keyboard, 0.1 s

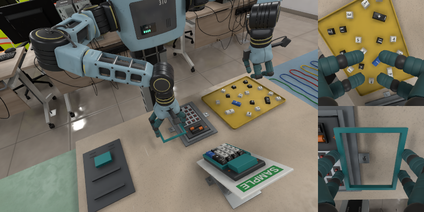R -28 491 368, -1 100 -1, -92 -1 -39, 87, tips 19 -52 131, 19 51 131, -19 51 131, -19 -52 131. L 320 412 512, 18 98 0, 2 0 -100, 17, tips 19 17 109, 19 -16 109, -19 -16 109, -19 16 109. Base. Camera 543, -9 72 69, 99 13 0

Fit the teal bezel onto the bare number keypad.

R> d14 f1 w13 x15
